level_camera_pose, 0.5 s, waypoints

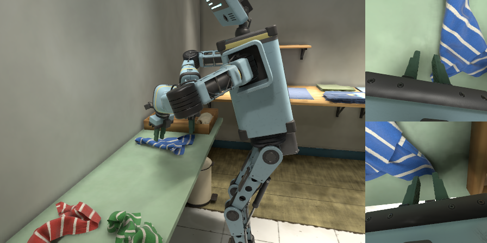R 34 491 1297, -1 100 -7, 26 7 96, 26. L -125 460 1129, -20 96 18, 68 0 74, 26. Base. Camera 548, -1 32 95, 100 3 0
R508623574499600493526507596026 L469615532480596518568500574026 B500500500

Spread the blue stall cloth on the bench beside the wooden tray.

R508622572500600499529501596026 L493623530500600499529501596026
